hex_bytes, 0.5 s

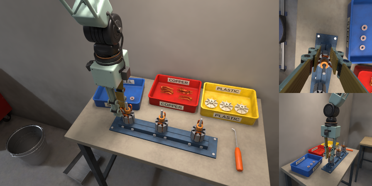R -118 587 527, 0 100 0, 33 0 94, 30. Base. Camera 701, -4 69 72, 100 6 0

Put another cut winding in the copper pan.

8008027D8800800800FFF800800800
